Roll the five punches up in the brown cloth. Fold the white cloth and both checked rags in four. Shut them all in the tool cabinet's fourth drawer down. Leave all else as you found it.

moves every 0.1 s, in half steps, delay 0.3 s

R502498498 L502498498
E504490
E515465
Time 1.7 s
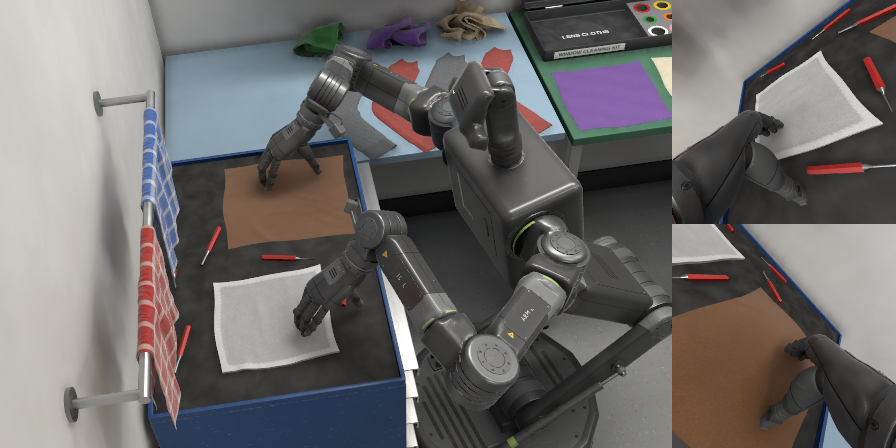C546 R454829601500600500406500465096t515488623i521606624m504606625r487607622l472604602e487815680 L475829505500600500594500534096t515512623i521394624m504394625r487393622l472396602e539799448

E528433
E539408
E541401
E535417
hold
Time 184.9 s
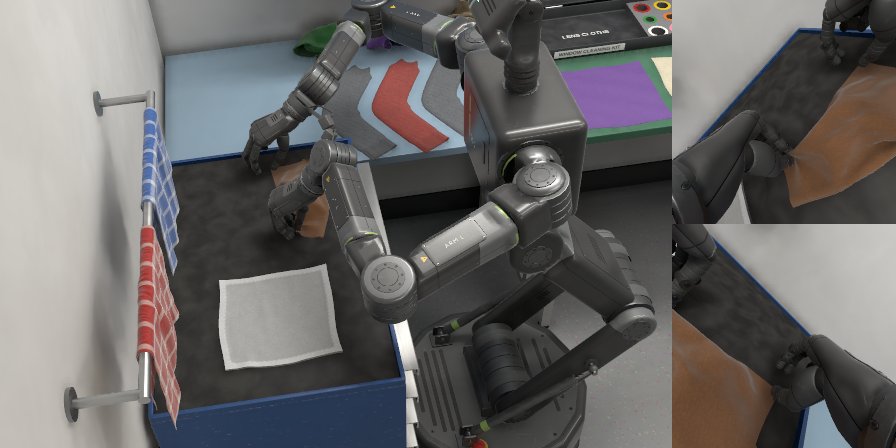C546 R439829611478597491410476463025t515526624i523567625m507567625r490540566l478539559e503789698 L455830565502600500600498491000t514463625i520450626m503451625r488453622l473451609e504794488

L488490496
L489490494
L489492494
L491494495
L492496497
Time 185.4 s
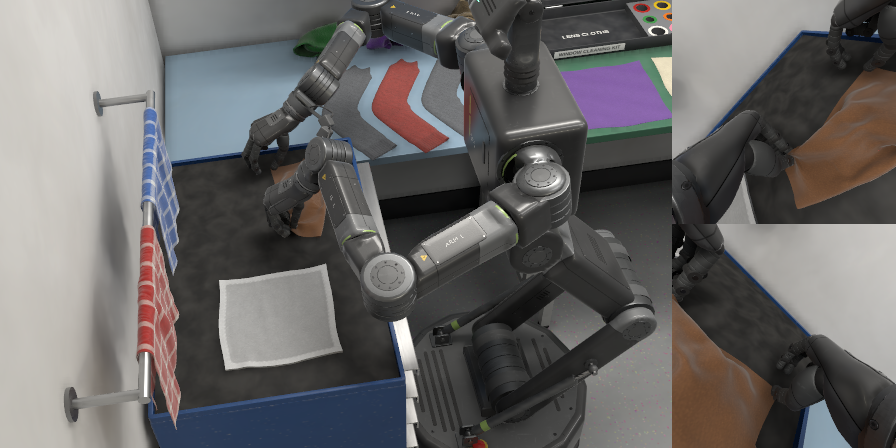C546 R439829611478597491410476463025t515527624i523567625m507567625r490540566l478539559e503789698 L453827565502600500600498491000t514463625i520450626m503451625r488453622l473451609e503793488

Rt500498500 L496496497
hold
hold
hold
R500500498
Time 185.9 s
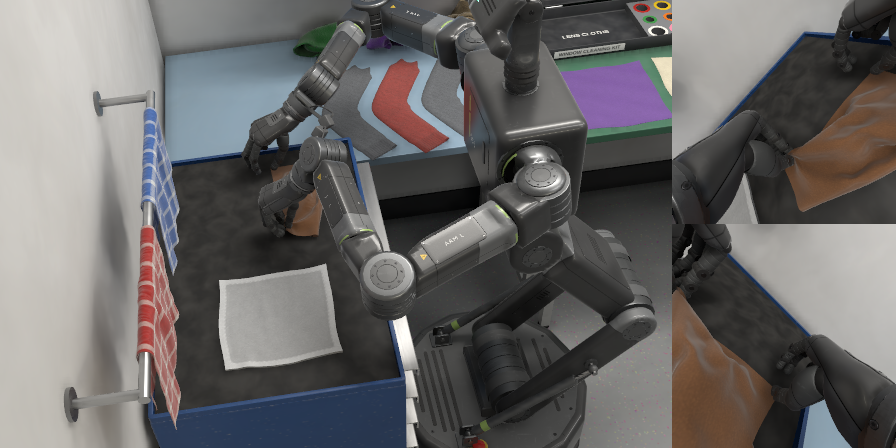C546 R439829611478597491410476463025t515527624i523567625m507567625r490540566l478539559e503789698 L451826564502600500600498491000t514463625i520450626m503451625r488453622l473451609e503792489

R494500499
R490500499
R486498500t499499500
R486498500
R486498500
R488496498t499500500
R488496498t500500501
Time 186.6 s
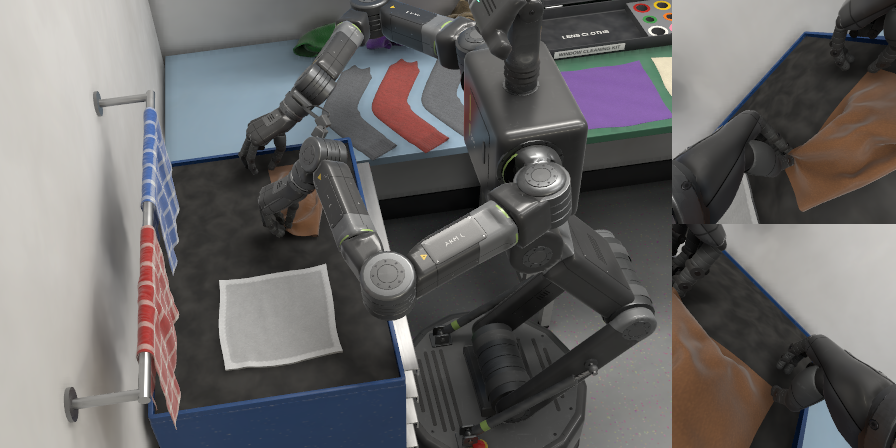C546 R437829611478597491410476463026t515526624i523567625m507567625r490540566l478539559e502789697 L451826564502600500600498491000t514463625i520450626m503451625r488453622l473451609e503792489

R488496498t500501501
R488496498
R488498498
R486498498
R488498498
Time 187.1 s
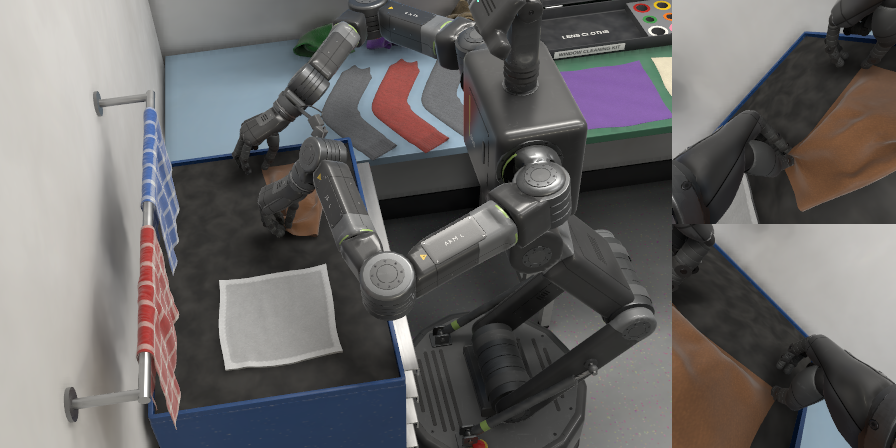C546 R433829611478597491410476463025t515526625i523567625m507567625r490540566l478539559e501789696 L451826564502600500600498491000t514463625i520450626m503451625r488453622l473451609e503792489

R486500498t500500499
R488498498
R488498498
R490496501
hold
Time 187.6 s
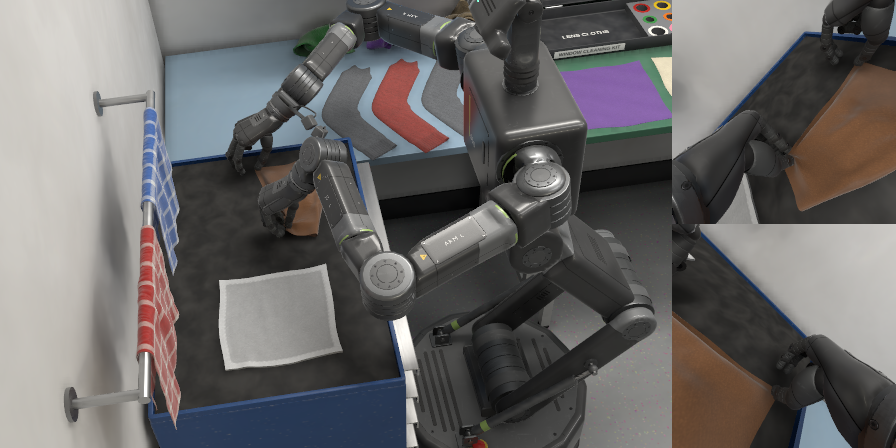C546 R429829611478597491410476463024t515527625i523567625m507567625r490540566l478539559e500789695 L451826564502600500600498491000t514463625i520450626m503451625r488453622l473451609e503792489

hold
hold
L500500498
L499500496
R502498498 L495502495
L493504493
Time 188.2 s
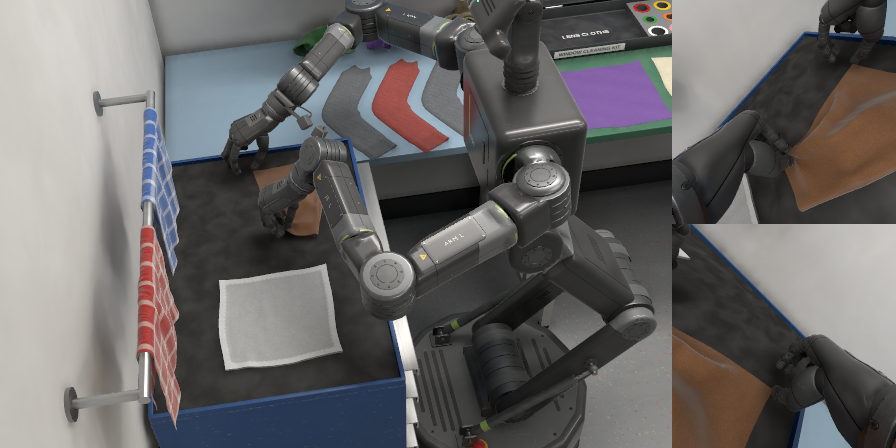C546 R427829612478597491410476463025t515527624i523567625m507567625r490540566l478539559e499789694 L451826564502600500600498491000t514463625i520450626m503451625r488453622l473451609e503792489

L491504493
L493504493
L493502493
L495502493
L497502496
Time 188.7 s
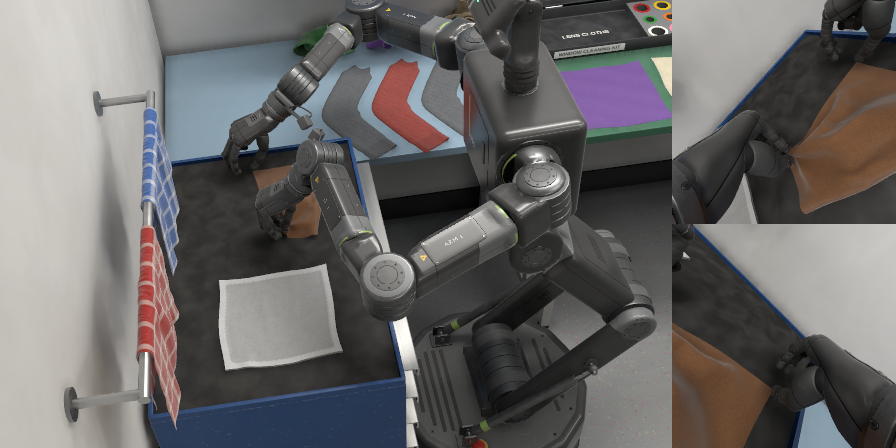C546 R427829612478597491410476463025t515527624i523567625m507567625r490540566l478539559e499789694 L449828563502600500600498491000t514463625i520450626m503451625r488453622l473451609e503793488

L498500498
L500500498
hold
L502498498
hold
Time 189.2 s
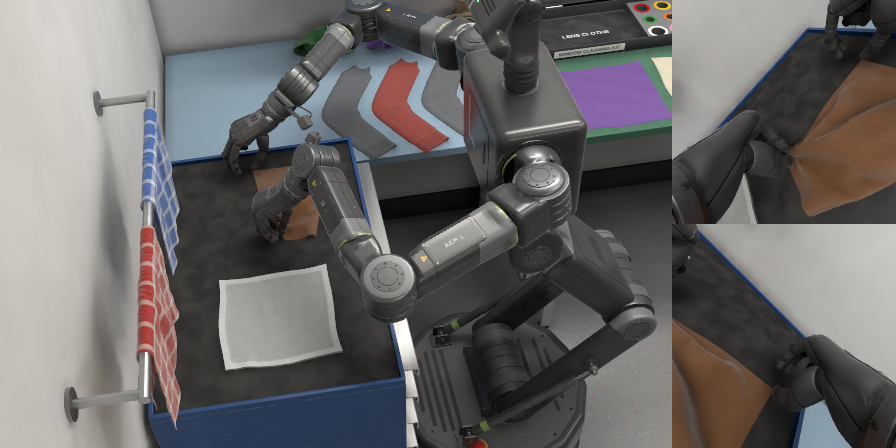C546 R427829612478597491410476463025t515527624i523567625m507567625r490540566l478539559e499789694 L447828562502600500600498491000t514463625i520450626m503451625r488453622l473451609e503793488

hold
Lt503476491i500512495m501505497r499499500l499498500
Lt502490495i501501498m501496499r499492500l498492501
Lt501505498i500488500m501485500r500484500l498481501
Lt500511499i499484499m501486500r500483500l500482500
Lt500514500i499484499m500486500
Lt500508501i500492500m500493500r500494500l502496499
Lt500502501i500498501m500497501
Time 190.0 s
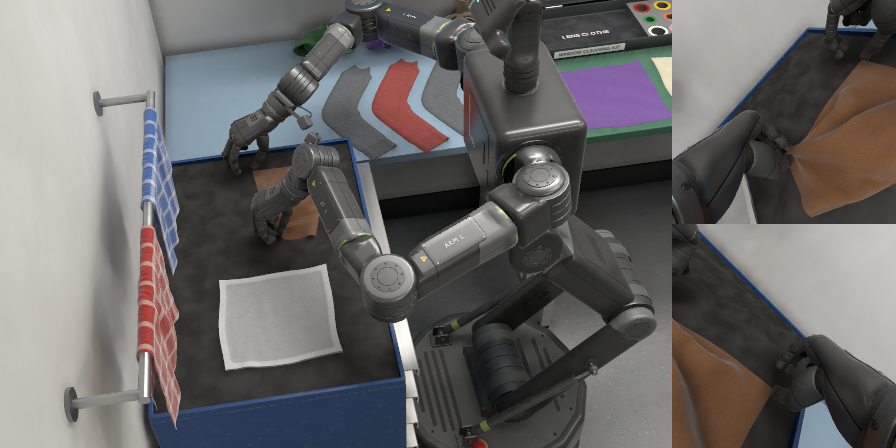C546 R427829612478597491410476463025t515527624i523567625m507567625r490540566l478539559e499789694 L447829562502600500600498491001t515461624i522446625m504445625r487445622l471442610e503793488

Li500501501
Lt500499500
hold
hold
hold
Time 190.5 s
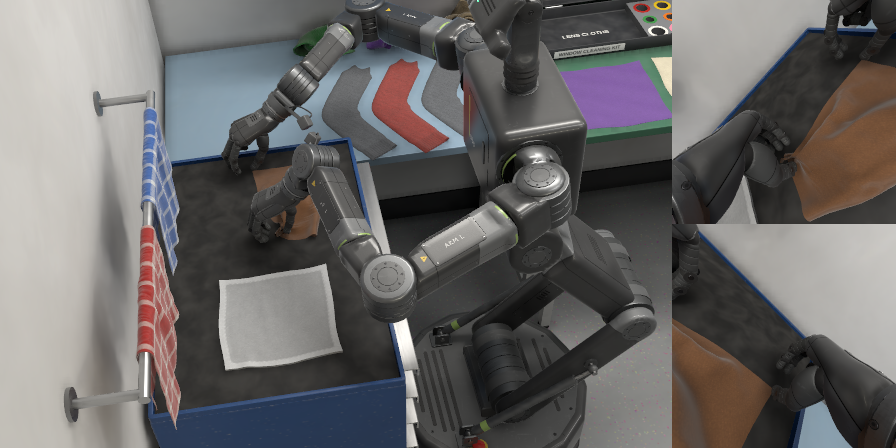C546 R427829612478597491410476463025t515527624i523567625m507567625r490540566l478539559e499789694 L447829562502600500600498491026t515473625i521433626m504433626r487432622l473431609e503793488

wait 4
R502492498 L502492498
R502486498 L500486498
R502478498 L500476498
R504474499 L500472498
R506470499 L499468496
R508470501500500498500 L495470493
R510472501503500494500 L489474489
R514474502503500490500 L486478484
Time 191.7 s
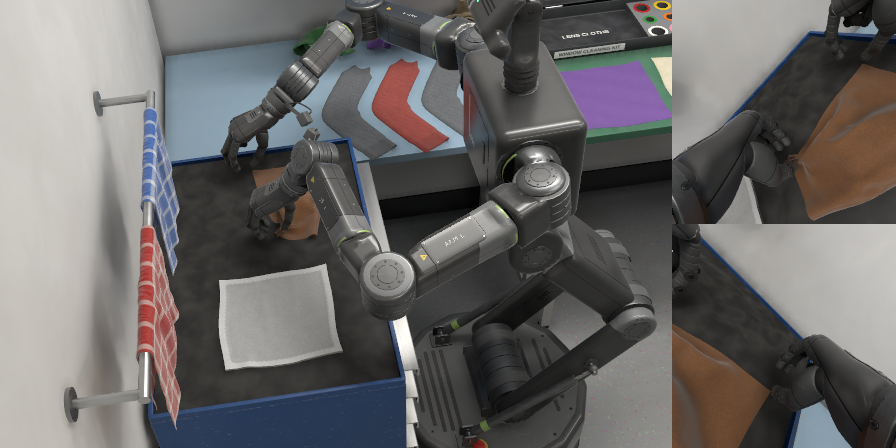C546 R427826612478597491410476463025t515527624i523567625m507567625r490540566l478539559e499788694 L447825562502600500600498491025t515473624i521433626m504433626r487432622l473431609e503792489

R518478502504500488500 L484482482
R522480505506502487500 L485484480
R521484507506500487500 L486486482
R518484504506500489500 L488488484
R514488504503500492500 L491490489
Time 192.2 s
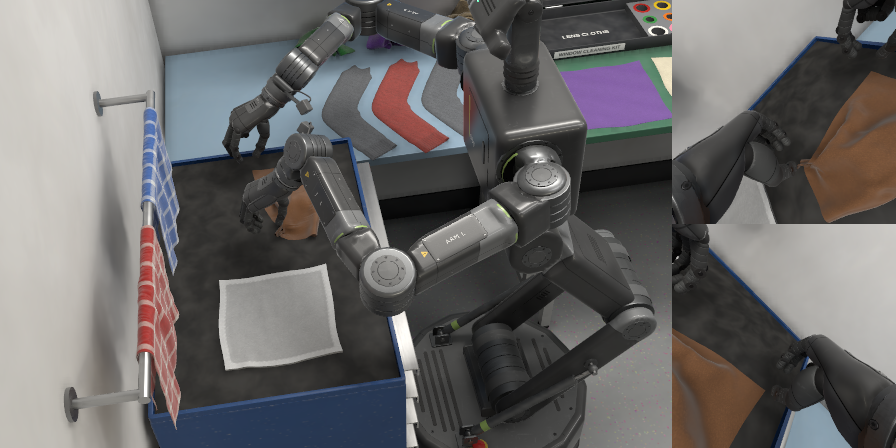C546 R429821612482598492409480463025t515527624i523567625m507567625r490540566l478539559e499785694 L444820560502600500600498491025t515473624i521433626m504433626r487432622l473431609e503789488

R510490501503500494500 L493494491
hold
R504496499 L501496496
hold
hold
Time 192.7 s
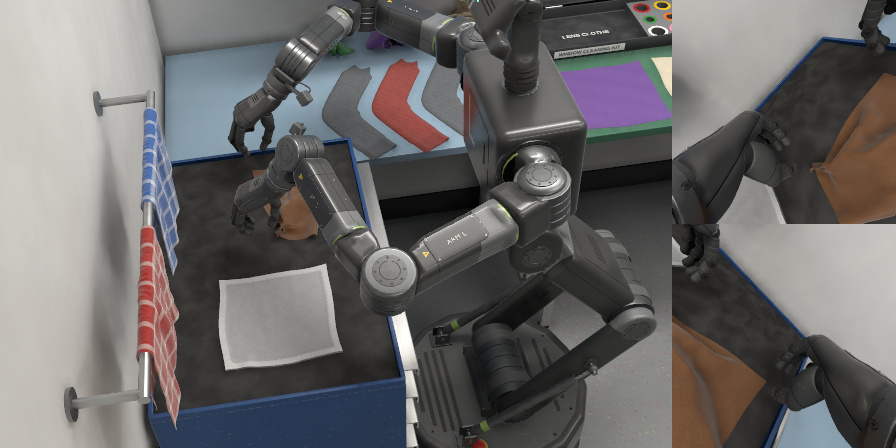C546 R434818614491600496408490462025t515527624i523567625m507567625r490540566l478539559e499782694 L441817556502600500600498491025t515473624i521433626m504433626r487432622l473431609e503788487

hold
Rt500499501i500502501m500501501
Rt500491502i500512503m500506502r500500503l501499501
Rt500477502i499525502m499519503r499501525l501498515
Rt500468499i498529499m498529501r496527551l499510538
Rt501471496i498525496m498530498r497555550l494542546
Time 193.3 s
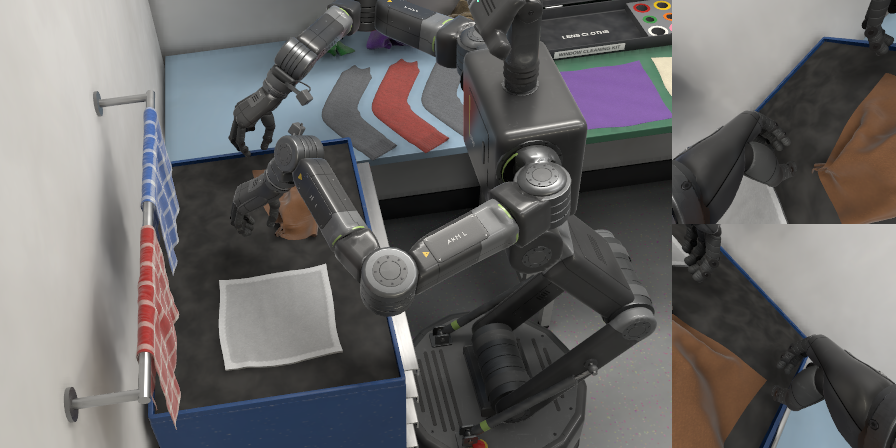C546 R434817614492600496408491462027t515526625i523568626m507568625r490540566l478539559e499782694 L440817556502600500600498491025t515473624i521433626m504433626r487432622l473431609e503788487

Rm498521497r498558527l493562526
Ri499507498m499510498r501539504l494552503
Rr501518498l499525494
Rt500499500l500509496
hold
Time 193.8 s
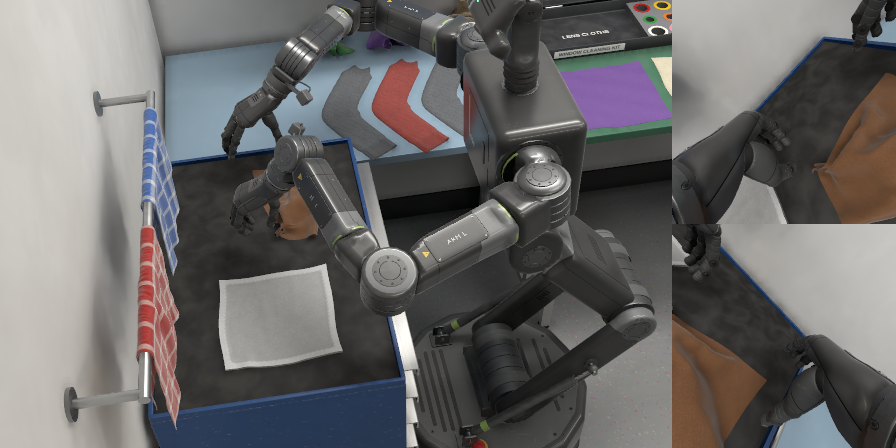C546 R434817614492600496408491462096t515490623i522603625m504603626r487588624l474577610e499782694 L440817556502600500600498491025t515473624i521433626m504433626r487432622l473431609e503788487

hold
R508498499t500512502i500491501m500495500r500496500l500496502 L508498501t500505500i500496500m500496500r500496500l500495500
R514500500t500517501i500485501m500489500r500490500l500491504 L512500504t500510500i500490500m500490500r500490500l500490500e500494498
R524500499500500498500t500516501i500486501m500488500r500489500 L519500507t500515500i500486500m500486500r500488500l500485500
R531500498t500512500i500488500m500488500r500489500l500496502 L525500509500502500500t500511500r500489500
R534500499503500496500t499506500i500495500m500488500r500489500l500494503e505492505 L529502510
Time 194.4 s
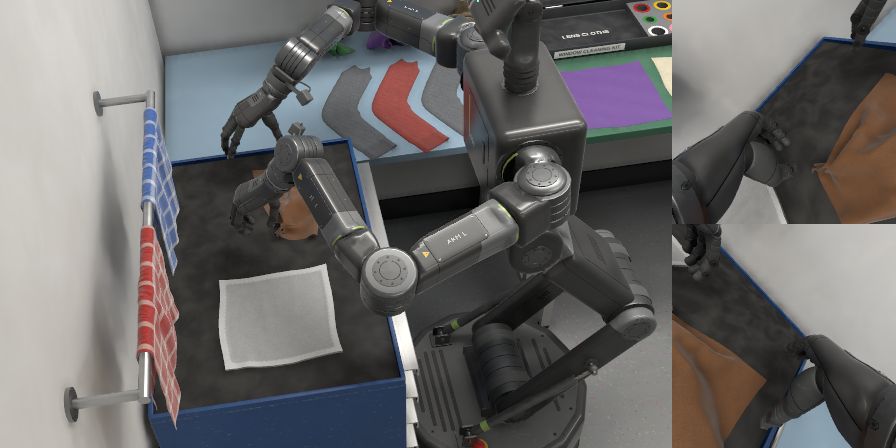C546 R434817614492600496408491462096t515490623i521603625m504605625r488605622l472603603e499782694 L441817556502600500600498491027t515474624i521432626m504432626r487431622l473430609e503788487

R534502499t500505500i500495500m500490500r500489500l500490503e507492507 L529502510500502500500
R534500499503500496500t500503500i500496500m500495500r500496500 L527502508500502502500
R534500499i500498500m500501500r500497500 L527502510
R534500499t500508500i500496500m500499500 L527502510
R534500499500500498500t500501500i500499500m500499500 L529500512500502500500
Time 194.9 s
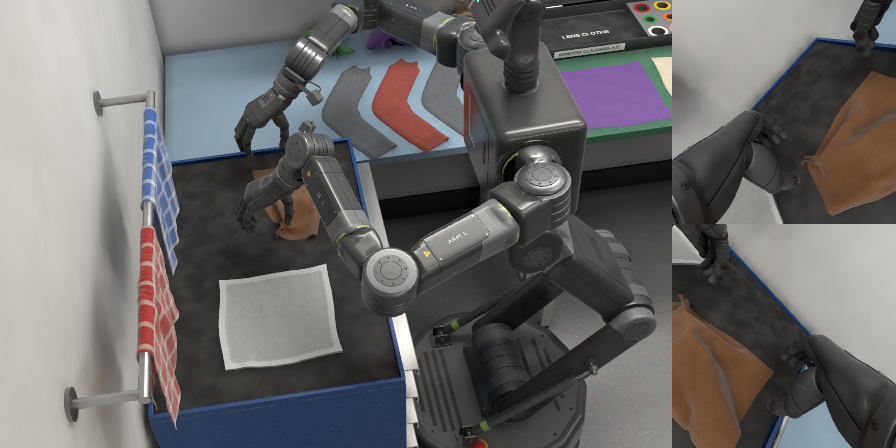C546 R441818614494600497408493462061t515509624i521586625m504585625r488586622l472590609e500781696 L446818559502600500599498490055t515488625i521418626m504418626r487417622l473415609e504787486

R534500499501500496500t500507500i500495500m500496500 L529502510
R534500499t500497500i500501500m500499500 L529502510
R534500499503500496500 L527502510502502500500
R534502499 L527500510
R534500499503500496500 L527502510500502502500
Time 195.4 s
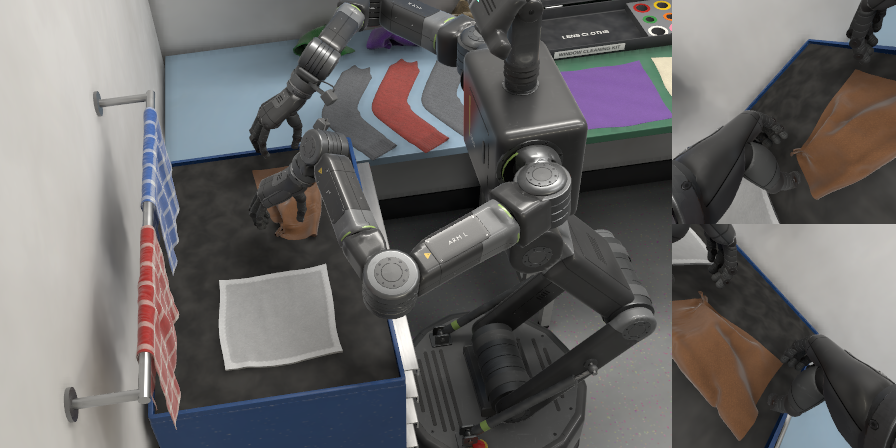C546 R448819614495600498408495462053t515514624i521582625m504583625r488584622l472585610e502781698 L451819561501600500599499489055t515488625i521418626m504418626r487417622l473415609e504788486

R534502499t500499500 L527504510
R533502498 L527508512500502500500
R531508498500500498500 L523512509
R526514499 L519516507500502500500
R522522499503500496500 L514522502
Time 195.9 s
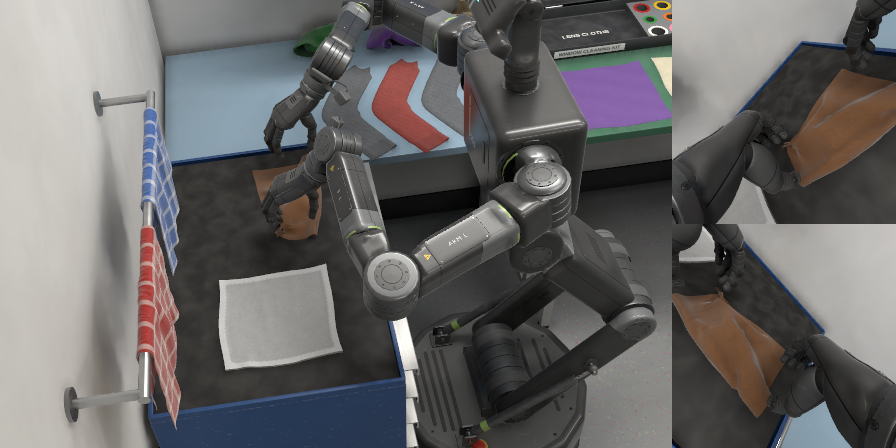C546 R456820614498600499407498462055t515512624i521582625m504582625r488583622l472585610e504781699 L457820564500600500599500488055t515488625i521418626m504418626r487417622l473415609e504789486

R514528498502500498500 L508524501
R506528497 L504526499
R504526497 L502522498
R502522498e502504502 L502520498
R502516498 L502514498
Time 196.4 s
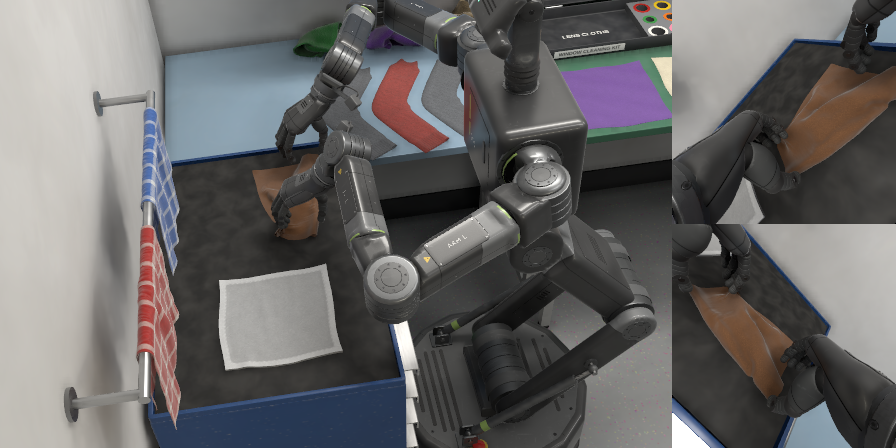C546 R462824614500600500407500462055t515512624i521582625m504582625r488583622l472585610e505783700 L462824566500600500599500487055t515488625i521418626m504418626r487417622l473415609e505792486

R502510500 L502510498
R502506498
R502502498
R502498498
hold
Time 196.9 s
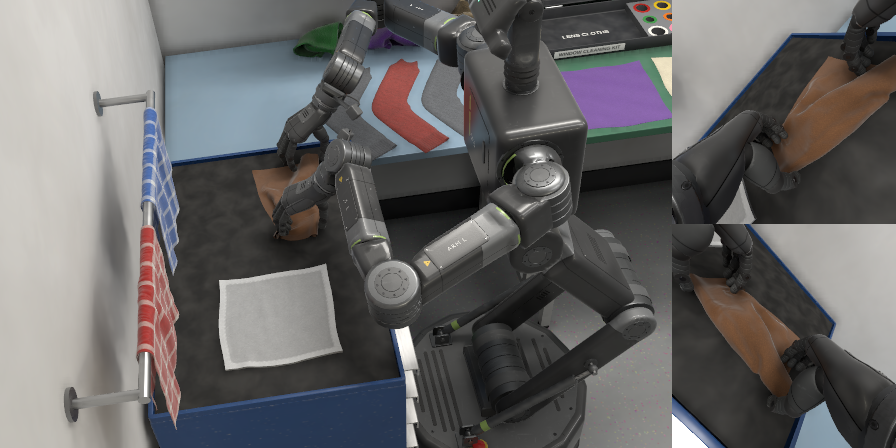C546 R462829614500600500407500462055t515512624i521582625m504582625r488583622l472585610e505784700 L462829566500600500599500486055t515488625i521418626m504418626r487417622l473415609e505795486

hold
R502498498
R502500498 L502502498
R502504498 L502504498
R502504498 L502506498
R502504498 L502504500
R502504498 L504504501
R502506498 L504504499m500499500
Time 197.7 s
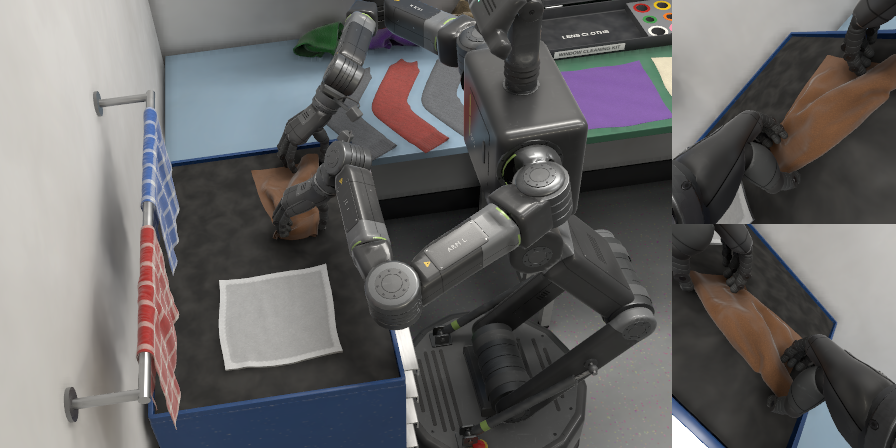C546 R462831614500600500407500462055t515512624i521582625m504582625r488583622l472585610e505785700 L462830566500600500599500486055t515488625i521418626m504418626r487417622l473415609e505795486

hold
L502504498
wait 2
R502504500t500505500i500495500m500496500r500495500l500496500 Lt500495500i500504500m500505500r500505500l500504500
L502504498500500500500
Ri500495500m500495500r500495500l500496500 Lt500495500i500505500m500505500r500505500l500504500
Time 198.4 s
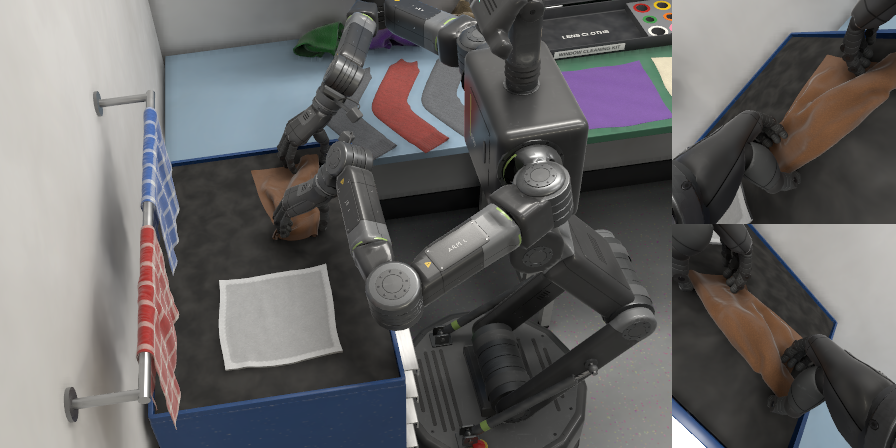C546 R462831614499600500407500462055t515512624i521582625m504582625r488583622l472585610e505785700 L462831566499600500599501487056t515489625i521418626m504418625r487417622l473415609e505796486

Rt500505500i500495500m500496500r500495500l500497500 L502504498500500502500t500496500i500505500m500505500r500506500l500504500
R502502498i500495500m500496500r500495500l500496500 Lt500496500i500506500m500505500l500504500
Rt500505500i500495500m500496500r500494500 Lt500496500i500506500m500505500r500506500l500504500
R502504498t500505500i500495500m500496500r500494500l500496500 Lt500495500i500506500m500505500r500506500l500504500
Rt500505500i500495500m500496500r500494500l500496500 Li500506500m500505500r500506500l500504500
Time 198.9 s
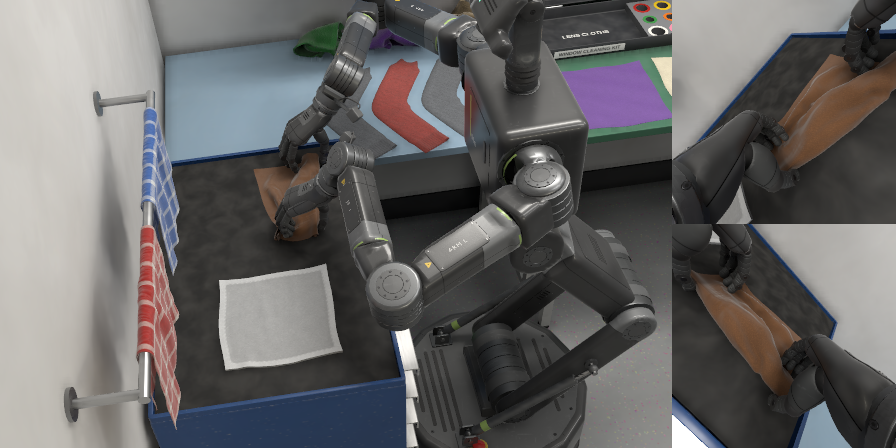C546 R462831614500600500407500462047t515514624i521577625m504576625r488576622l472579610e505785700 L462830566498600500599502486046t515485625i521424626m504425625r487425622l473421609e506796486

Ri500495500m500496500r500494500l500496500 Lt500494500i500506500m500505500r500506500l500504500
R500504500t501506500i500495500m500496501r500494500l501496500 Lt500494500i500507500m500505500r500506500l500504500
Rt501506500i500495500m500496501r500494500l501495500 Lt500493500i500507500m500505500r500506500l500505500
Rt500507500i500494500m500495500r500494500l500495500 Lt500492499i500507499m500505500r500506500l500505500
Rt500507500i500494500m500494500r500494500l500495500 Lt500491499i500507499m500505500r500506500l500505500
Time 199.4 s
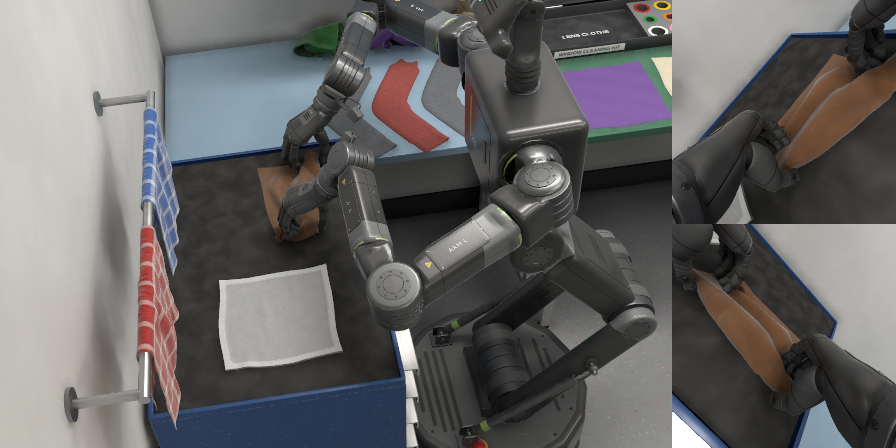C546 R463831614500600500407500462037t514517625i521570626m504570625r488567622l472573610e505785700 L462830566499600500599501486036t515484625i521433626m504433625r487434622l473428609e506796486

Rt500507500i500494500m500495500r500494500l500495500 Lt500491499i500506500m500505500r500506499l500505500
R500504500t500508500i500494500m500495500r500494499l500494500 Lm500505500r500506499l500506500
Rt500509499i500493499m500494499r500494499l500494500 Lt501493500i500505500m500505500r500506500l500506500
R500502500t500510499i500493499m500495500r500495500l500494500 Lt500495500i500506500m500505500r500505500l500506500
Rt500510499i500493499m500495500r500496500l500494500 Lt500494500i500506499m500505500r500505500l500506500
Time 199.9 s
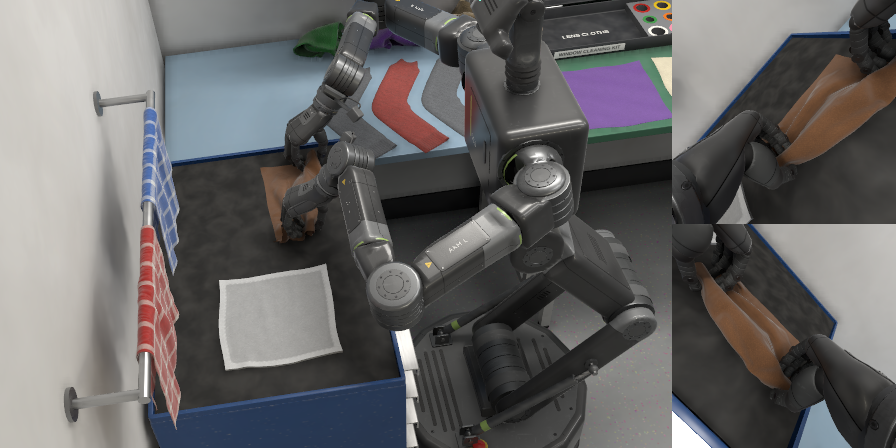C546 R463831614500600500407500462024t515523625i521563626m504562626r488557622l472565610e505785700 L462830566498600500599502486019t515476624i521443626m504441625r487444622l472436609e506796486

Ri500495500m500495500r500495500l500494500 Lt500493500i500507498m500505500r500505500l500506500
R500504498t500507500i500495500m500495500l500494500 Lt500493500m500505500l500506500
Rt500506500i500495500m500495500r500497500l500494499 Lt500492500m500505500l501506500
Rt500507500i500494499m500495500l501495499 Lt500490499m500504500
Rt501509499m500495499 Lt500490499
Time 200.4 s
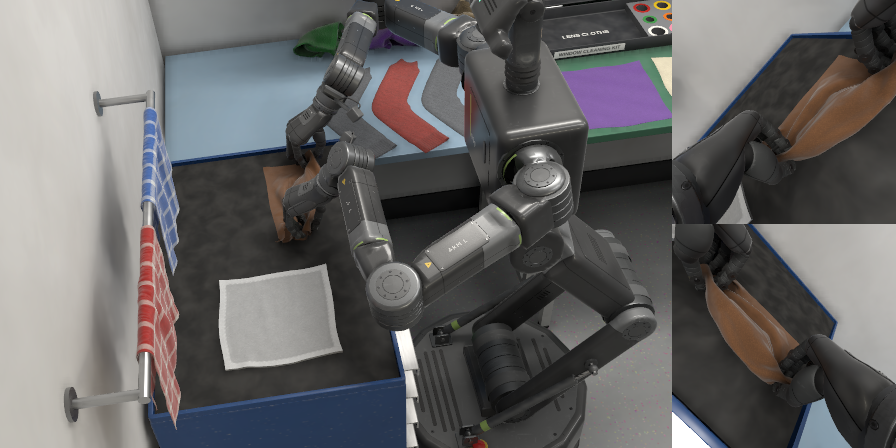C546 R463831614500600500407500462006t515533625i521554626m504554625r488549622l472555610e505785700 L462830566498600500599502486005t515470625i521451625m504449626r487452622l472446610e506796486

Rt501510499m500496500 Lt500489499
Rt501510499i500496499 L498506498t501492498i499501500m500502499
R498506500t501511497i500495499m500498499 Lt501487496i499504499m500503498
Rt501516495i499492497m500496498 L498506498t502483494i499508497m500504497
Rt502519493i499491496m501495497
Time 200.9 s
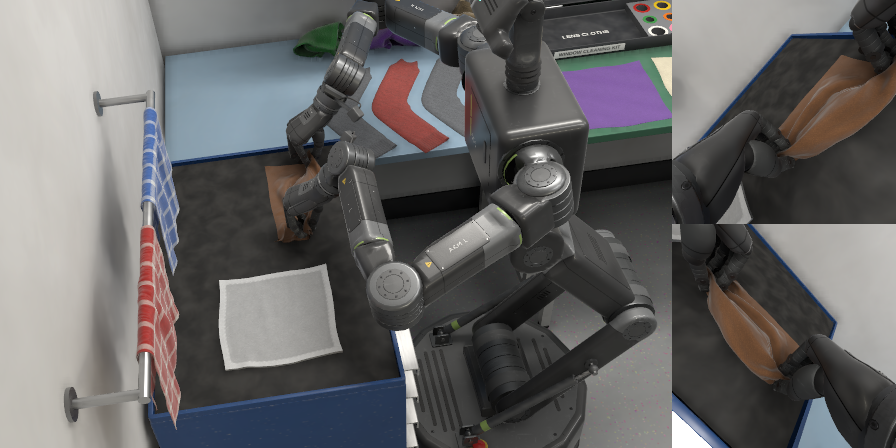C546 R463830614500600500407500462000t514535626i521550626m504548626r488547622l473549609e505785700 L462830566498600500599502486000t515465626i522450625m504452626r487453622l473451610e506796486

hold
Rt502521493 Lt501482494i498509496m501504498
R500504500t503528489i498489495m500494496 L500504498t502475491i498513495m501506498
R500502500t503531487i498487494m500493496 L500502498t503473489i498515494m501507497
Lt503473489
R500500500 Lt502473489
R502500500t505531488
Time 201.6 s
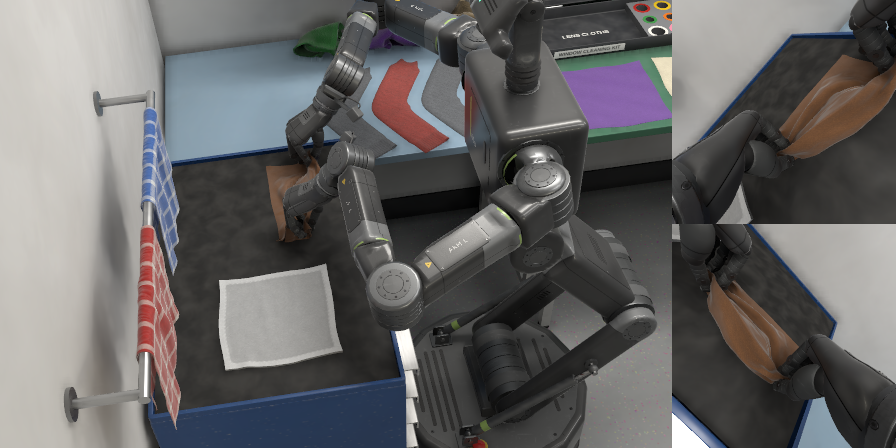C546 R463830614500600500407500462000t515536626i522548625m504547625r488547622l473549609e505785700 L462830566498600500599502486000t515463625i522449626m504453625r487453622l473451610e506796486

hold
hold
R502498500 L502498498
R500494500 L504496499
R498488500 L504490499
R498484500 L506484499
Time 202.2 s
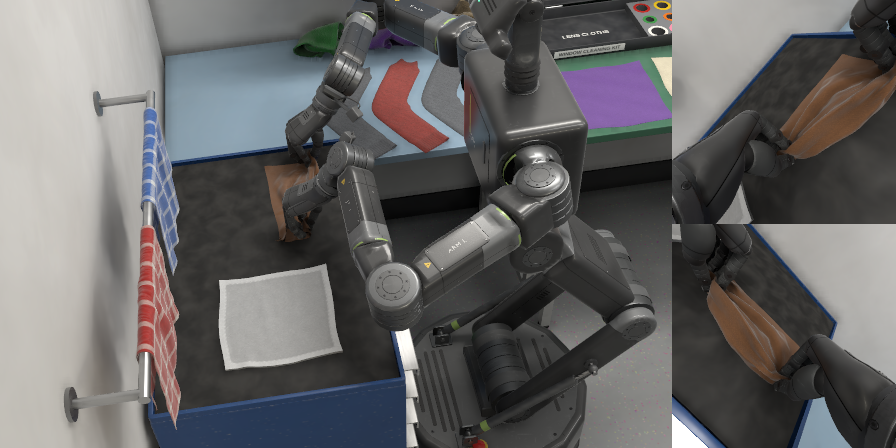C546 R462830614500600500407500462000t513536626i517548625m503547625r488547622l473549609e505785700 L462830566498600500599502487000t515462625i526450625m504453626r487453622l473451610e506796486

R498482500 L506480499
R500482500 L506480499
R498480498 L506482499
R498480498 L506482499
R498480498 L506482497
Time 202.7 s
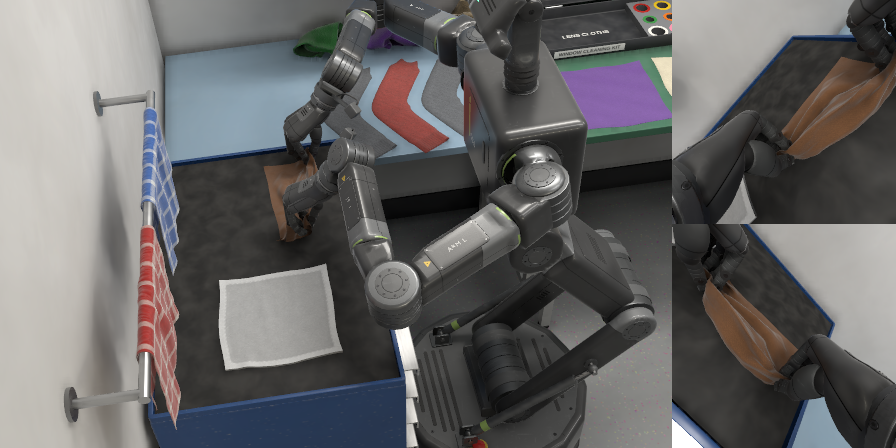C546 R462828614500600500407500462000t513536626i517548625m503547625r488547622l473549609e505784700 L462828566498600500599502487000t516462625i526450626m504453626r487453622l473451610e505795486

R500482500 L506482497
R500484500 L506484497
R500486500 L506484499
R500488500 L504488499
R500490500 L502490498
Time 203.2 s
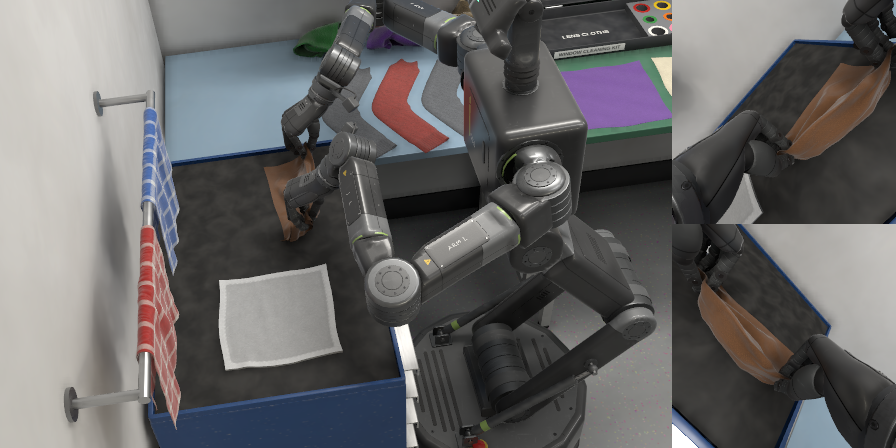C546 R461824614500600500407500462000t513536626i517548625m503547625r488547622l473549609e505783700 L464824565498600500599502487000t516461625i526450626m504453626r487453622l473451610e505793486

hold
hold
hold
hold
hold
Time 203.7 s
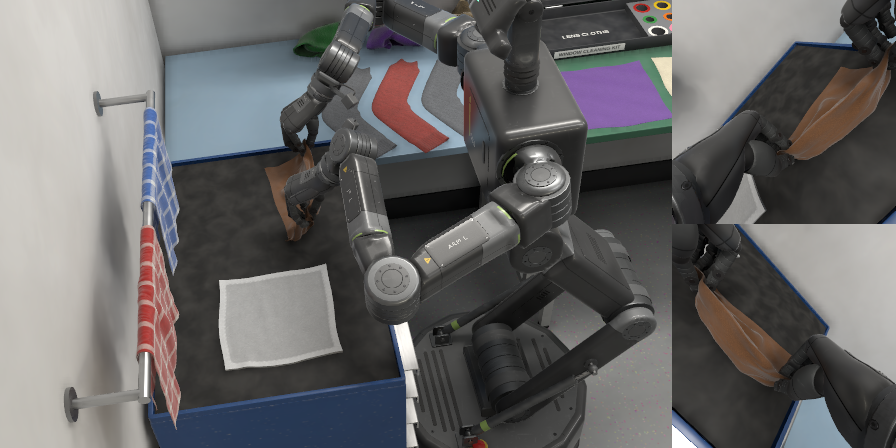C546 R460822614500600500407500462000t513536626i517548625m503547625r488547622l473549609e504782700 L464822565498600500599502487000t516461625i526450626m504453626r487453622l473451610e505792486

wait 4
R504494499 L506494499
R508490499500500502500 L510490499502500502500
R512484500497500504500 L516484498
R516480502497500504500 L518482498501500504500
R518480502497500504500 L520480499
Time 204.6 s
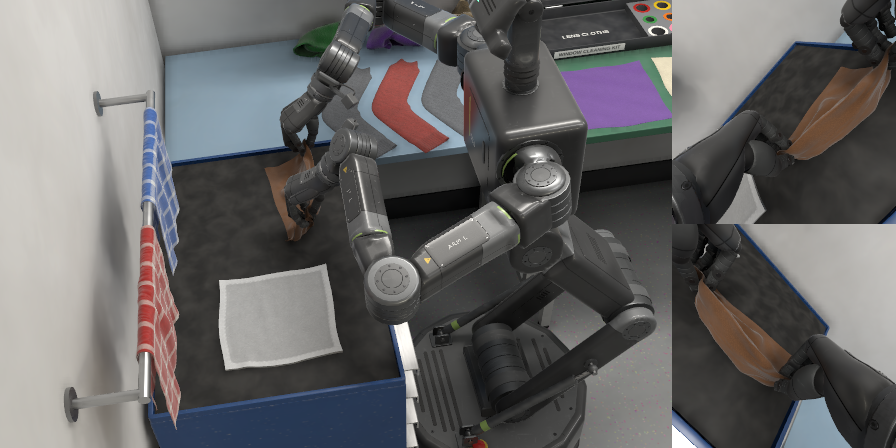C546 R460822614500600500407500462000t513536626i517548625m503547625r488547622l473549609e504782700 L464822565498600500599502487000t516461625i526450626m504453626r487453622l473451610e505792486

R518480502499500506500 L520482499501500504500
R518480502499500506500 L520482499501500504500
R516480502499500506500 L520482499499500504500
R516480502497500504500 L520480501499500504500
R518480502497500504500 L520480501501500504500
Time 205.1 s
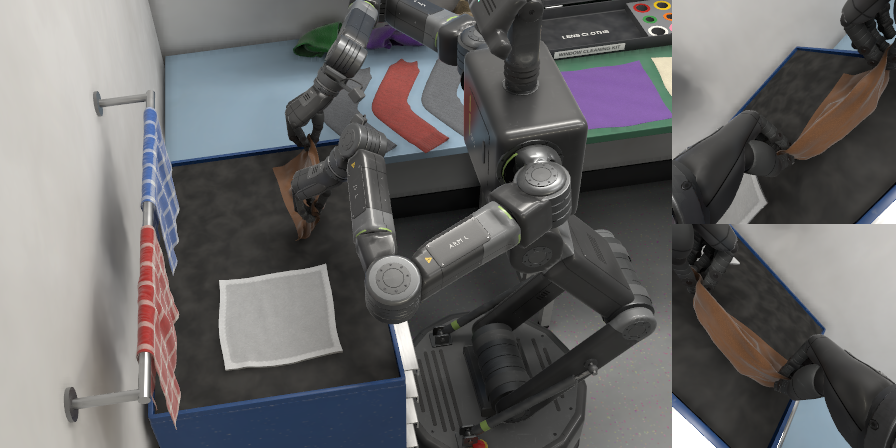C546 R463819615497600498407496462000t513536626i517548625m503547625r488547622l473549609e506781701 L468819566496600501599504487000t516461625i526450626m504453626r487453622l473451610e505791485

R520482503497500504500 L522482501501500504500
R522484501499500506500 L522482499501500504500
R520484501499500506500 L522484499501500506500
R522482501499500506500 L522484499
R522484503497500504500 L522484499499502506500
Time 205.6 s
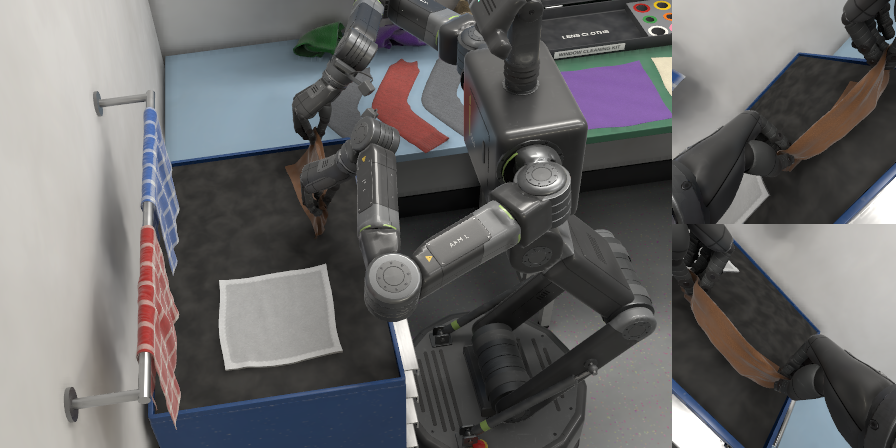C546 R467814615493600496408492463000t513536626i517548625m503547625r488547622l473549609e509780703 L472815566492600502599508487000t516461625i526450626m504453626r487453622l473451610e505789485

R522486503497500504500 L524484501501502506500
R520486503497500506500 L524486501501500506500
R518486500 L524486501501500504500e498486502
R514488500 L520486501499500504500e496480499
L516488498499500504500e498478498
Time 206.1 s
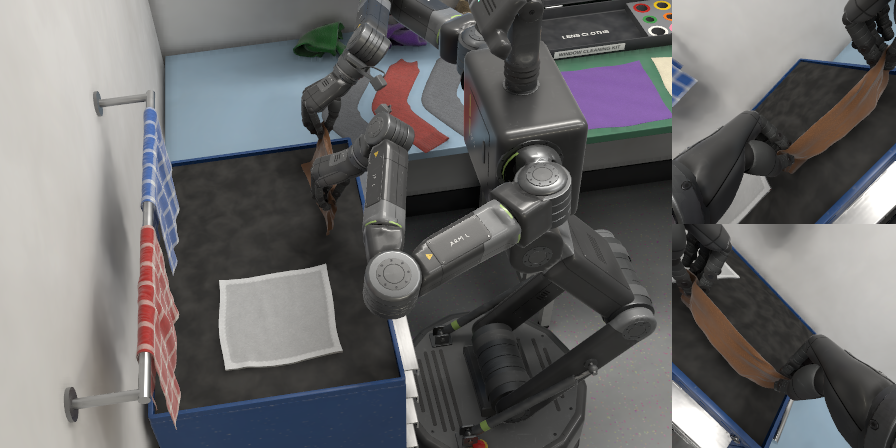C546 R471812616489599495408488463000t513536626i517548625m503547625r488547622l473549609e511779705 L476812566488599502598512487000t516461625i526450626m504453626r487453622l473451610e504788485

L510492497e500484498
L506496497e502488498
hold
hold
hold
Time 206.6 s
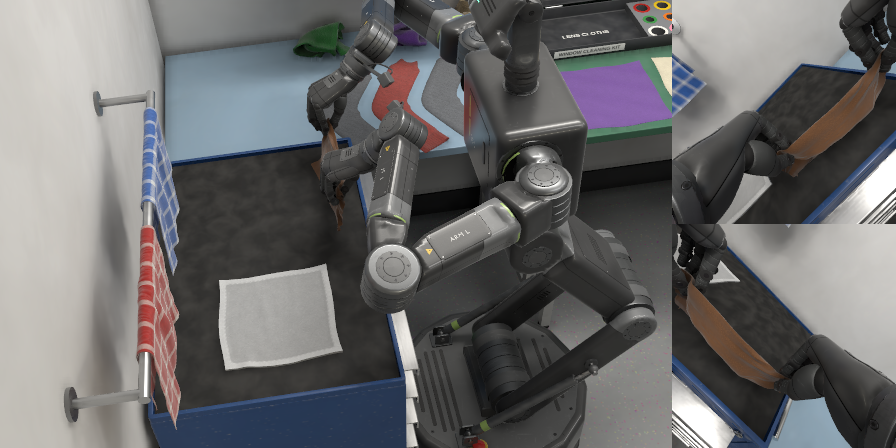C546 R474810616486599494408485463000t513536626i517548625m503547625r488547622l473549609e512779706 L480809567484599502598517487000t516461625i526450626m504453626r487453622l473451610e504784486

hold
hold
hold
hold
hold
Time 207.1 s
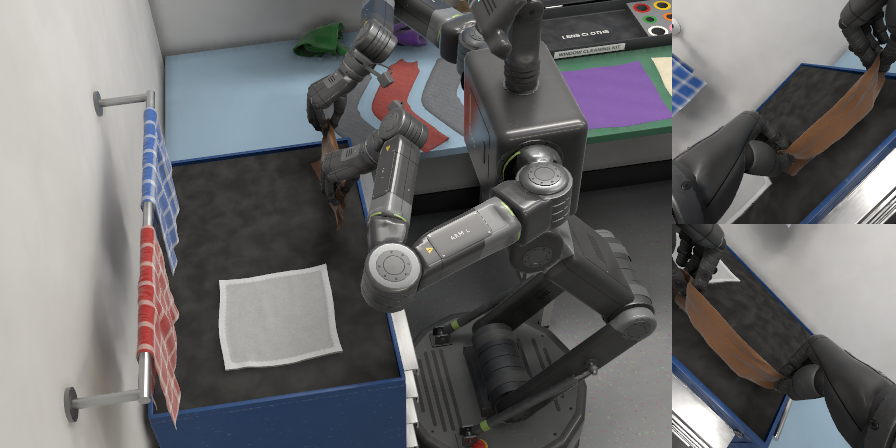C546 R474810616487599494408485463000t513536626i517548625m503547625r488547622l473549609e512779706 L481809567484599502598516487000t516461625i526450626m504453626r487453622l473451610e504783486

hold
hold
R498500498500498502500 L500500498
R496504497 L498506498502500502500
R498504500500500502500 L494512497501500504500
R500502500 L494514497
L496508497
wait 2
L503498496
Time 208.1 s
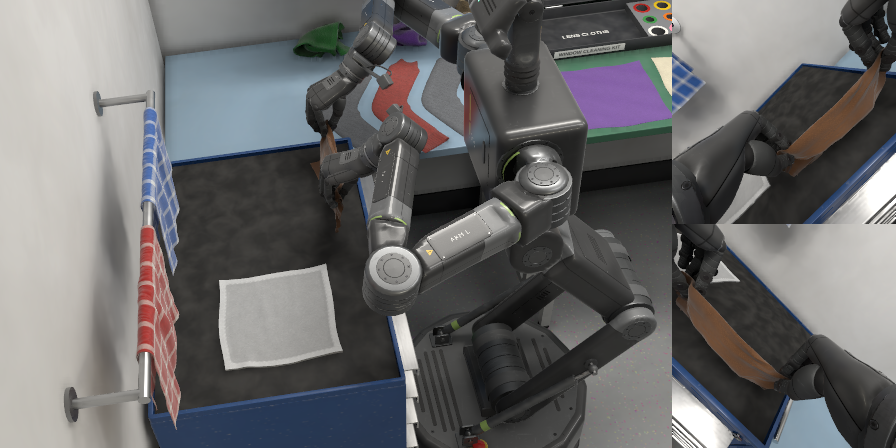C546 R473811616485599494409484463000t513536626i517548625m503547625r488547622l473549609e513779706 L479811567482598503597518487000t516461625i526450626m504453626r487453622l473451610e504785485

hold
R500498498 L501500496
R498502498 L496502497
R494506497 L492506497
R490512497 L488508496500500498500
R488514496 L487512494
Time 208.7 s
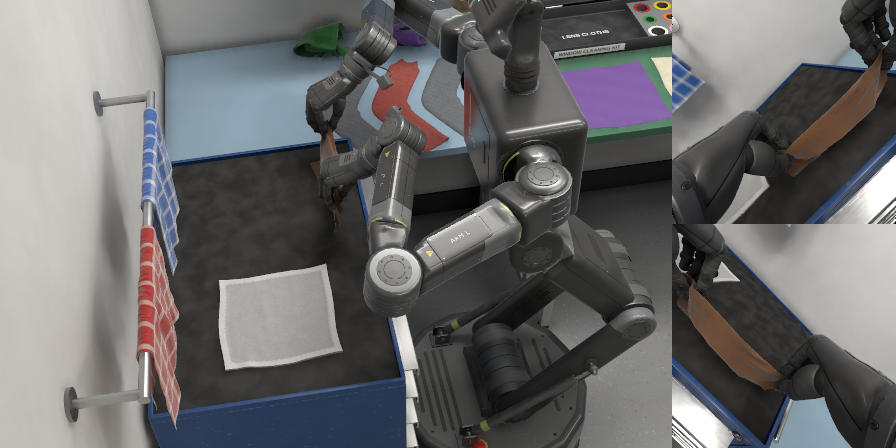C546 R473811616485599494409484463000t513536626i517548625m503547625r488547622l473549609e513779706 L479812567482598503597518487000t516461625i526450626m504453626r487453622l473451610e505785485

R488516496 L485512494
R486514498500500502500 L485514494500502500500
R486514496499498504500 L484512496
R486512498 L484512496500500502500
R486512498499500504500 L486510496499500504500
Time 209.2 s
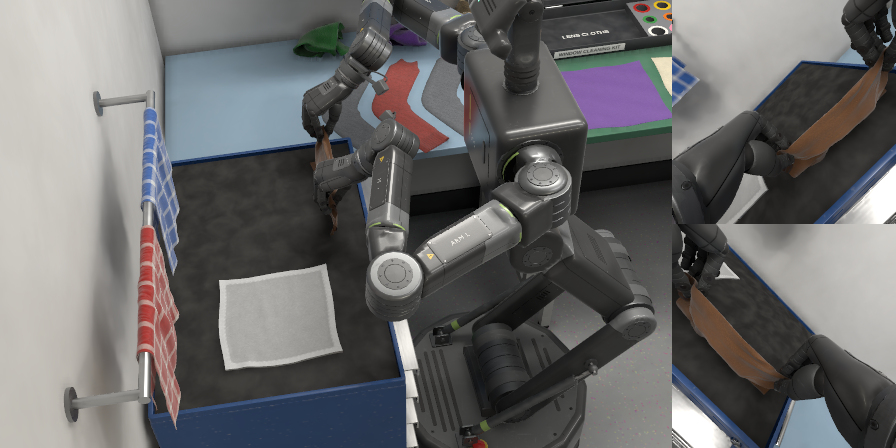C546 R470814616486599494409484463000t513536626i517548625m503547625r488547622l473549609e512781706 L476815566483599503598517487000t516461625i526450626m504453626r487453622l473451610e505787484

R484510498499502504500 L486510496
R484510496497500506500e502502502 L484510496501500506500
R484510496497500506500 L485510494501500508500
R484508498497500508500 L485510494501500508500
R484506498497500510500 L485508494503500510500
